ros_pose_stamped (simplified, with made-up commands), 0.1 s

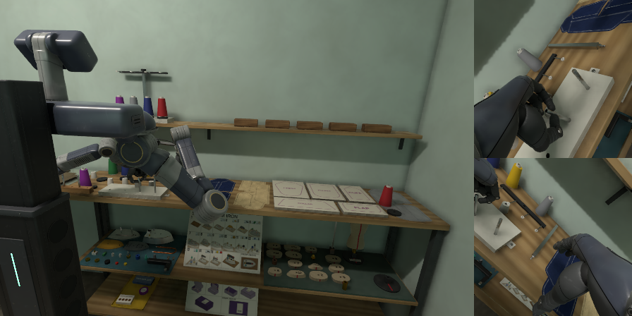R 381 -252 157, 9 2 -100, 98 20 9, 96, tips 15 -12 123, 21 106 124, 4 106 125, -13 107 122, -28 104 102. L 446 -11 68, 6 -4 -100, -86 51 -7, 1, tips 18 -33 106, 19 -55 108, 7 -43 64, -10 -40 58, -21 -39 54. Base. Camera -630 -589 522, 96 9 -27, 10 -99 3
right_pose: {position: {x: 0.3811, y: -0.2520, z: 0.1572}, orientation: {x: 0.633, y: 0.773, z: 0.035, w: 0.026}}
right_gripper: {position: 0.0960}
right_thumb: {thumb_x: 0.0150, thumb_y: -0.0121, thumb_z: 0.1231}
right_index: {index_x: 0.0211, index_y: 0.1057, index_z: 0.1242}
right_middle: {middle_x: 0.0040, middle_y: 0.1064, middle_z: 0.1253}
right_ring: {ring_x: -0.0125, ring_y: 0.1067, ring_z: 0.1216}
right_little: {little_x: -0.0281, little_y: 0.1044, little_z: 0.1022}
left_pose: {position: {x: 0.4456, y: -0.0112, z: 0.0682}, orientation: {x: -0.495, y: 0.868, z: -0.032, w: 0.019}}
left_gripper: {position: 0.0009}
left_thumb: {thumb_x: 0.0178, thumb_y: -0.0332, thumb_z: 0.1062}
left_index: {index_x: 0.0189, index_y: -0.0547, index_z: 0.1081}
left_middle: {middle_x: 0.0065, middle_y: -0.0434, middle_z: 0.0643}
left_ring: {ring_x: -0.0098, ring_y: -0.0403, ring_z: 0.0580}
left_little: {little_x: -0.0207, little_y: -0.0385, little_z: 0.0535}
base: {forward: 0.0000, left: 0.0000, turn_left: 0.000}

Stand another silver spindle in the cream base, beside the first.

right_pose: {position: {x: 0.3810, y: -0.2520, z: 0.1573}, orientation: {x: 0.633, y: 0.773, z: 0.035, w: 0.027}}
right_thumb: {thumb_x: 0.0149, thumb_y: -0.0120, thumb_z: 0.1231}
right_index: {index_x: 0.0211, index_y: 0.1056, index_z: 0.1243}
right_ring: {ring_x: -0.0126, ring_y: 0.1067, ring_z: 0.1216}
left_pose: {position: {x: 0.4428, y: -0.0043, z: 0.0966}, orientation: {x: -0.494, y: 0.868, z: -0.033, w: 0.019}}
left_gripper: {position: 0.0094}
left_thumb: {thumb_x: 0.0178, thumb_y: -0.0262, thumb_z: 0.1082}
left_index: {index_x: 0.0179, index_y: -0.0647, index_z: 0.1081}
left_middle: {middle_x: 0.0065, middle_y: -0.0434, middle_z: 0.0663}
left_ring: {ring_x: -0.0098, ring_y: -0.0403, ring_z: 0.0600}
left_little: {little_x: -0.0200, little_y: -0.0383, little_z: 0.0541}
base: {forward: 0.0000, left: 0.0001, turn_left: 0.000}
